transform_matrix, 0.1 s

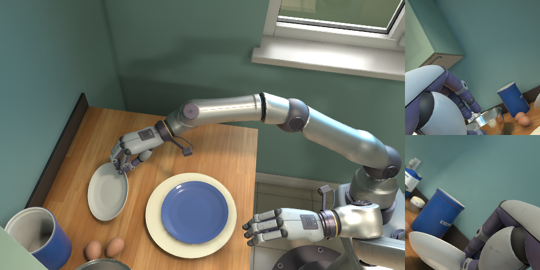R 823 -291 122, 59 18 -79, 75 23 62, 0, tips 17 38 135, 22 52 137, 5 55 136, -12 51 133. L 517 -20 197, 74 -11 -66, -67 -3 -74, 25, tips 17 -31 137, 24 -72 138, 5 -72 138, -14 -73 133. Camera 722 258 982, -14 -59 -80, -98 19 3
right matrix: -0.293 0.753 0.590 0.823 0.956 0.231 0.180 -0.291 -0.001 0.616 -0.787 0.122; gripper: 0.000; thumb: 0.017 0.038 0.135; index: 0.022 0.052 0.137; middle: 0.005 0.055 0.136; ring: -0.012 0.051 0.133
left matrix: -0.059 -0.666 0.743 0.517 -0.994 -0.032 -0.108 -0.020 0.096 -0.745 -0.660 0.197; gripper: 0.025; thumb: 0.017 -0.031 0.137; index: 0.024 -0.072 0.138; middle: 0.005 -0.072 0.138; ring: -0.014 -0.073 0.133

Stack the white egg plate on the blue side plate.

right matrix: -0.293 0.748 0.596 0.812 0.956 0.232 0.178 -0.291 -0.005 0.622 -0.783 0.152; thumb: 0.019 0.062 0.126; index: 0.021 0.037 0.131; middle: 0.005 0.048 0.132; ring: -0.012 0.050 0.132
left matrix: -0.059 -0.666 0.743 0.517 -0.994 -0.032 -0.107 -0.020 0.096 -0.745 -0.660 0.197; thumb: 0.016 -0.030 0.137
